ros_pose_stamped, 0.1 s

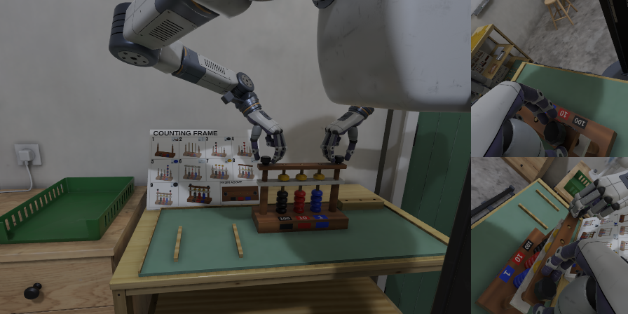R 452 -118 224, 0 -1 -100, -8 100 -1, 38, tips 15 20 124, 24 73 126, 6 73 125, -10 41 66, -21 39 59. L 453 111 226, 0 1 -100, 57 82 0, 38, tips 15 -20 124, 24 -74 126, 6 -73 125, -10 -40 66, -21 -39 59. Base. Camera -254 295 411, 96 -13 -25, -13 -99 2
right_pose: {position: {x: 0.4522, y: -0.1179, z: 0.2245}, orientation: {x: 0.039, y: -0.999, z: 0.005, w: 0.000}}
right_gripper: {position: 0.0378}
right_thumb: {thumb_x: 0.0147, thumb_y: 0.0203, thumb_z: 0.1241}
right_index: {index_x: 0.0237, index_y: 0.0734, index_z: 0.1256}
right_middle: {middle_x: 0.0062, middle_y: 0.0729, middle_z: 0.1254}
right_ring: {ring_x: -0.0101, ring_y: 0.0406, ring_z: 0.0660}
right_little: {little_x: -0.0213, little_y: 0.0392, little_z: 0.0592}
left_pose: {position: {x: 0.4533, y: 0.1111, z: 0.2261}, orientation: {x: -0.301, y: -0.954, z: -0.003, w: 0.002}}
left_gripper: {position: 0.0380}
left_thumb: {thumb_x: 0.0154, thumb_y: -0.0204, thumb_z: 0.1242}
left_index: {index_x: 0.0240, index_y: -0.0737, index_z: 0.1256}
left_middle: {middle_x: 0.0065, middle_y: -0.0731, middle_z: 0.1254}
left_ring: {ring_x: -0.0099, ring_y: -0.0399, ring_z: 0.0663}
left_little: {little_x: -0.0214, little_y: -0.0388, little_z: 0.0594}
base: {forward: 0.0000, left: 0.0000, turn_left: 0.000}

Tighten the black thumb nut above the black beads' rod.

right_pose: {position: {x: 0.4519, y: -0.1163, z: 0.2255}, orientation: {x: 0.242, y: -0.970, z: -0.001, w: 0.000}}
right_thumb: {thumb_x: 0.0149, thumb_y: 0.0204, thumb_z: 0.1242}
right_index: {index_x: 0.0237, index_y: 0.0735, index_z: 0.1256}
right_middle: {middle_x: 0.0062, middle_y: 0.0730, middle_z: 0.1254}
right_ring: {ring_x: -0.0102, ring_y: 0.0405, ring_z: 0.0653}
right_little: {little_x: -0.0210, little_y: 0.0391, little_z: 0.0593}
left_pose: {position: {x: 0.4530, y: 0.1125, z: 0.2261}, orientation: {x: -0.105, y: -0.994, z: -0.003, w: 0.003}}
left_gripper: {position: 0.0382}
left_thumb: {thumb_x: 0.0155, thumb_y: -0.0197, thumb_z: 0.1242}
left_index: {index_x: 0.0239, index_y: -0.0739, index_z: 0.1255}
left_little: {little_x: -0.0212, little_y: -0.0388, little_z: 0.0596}
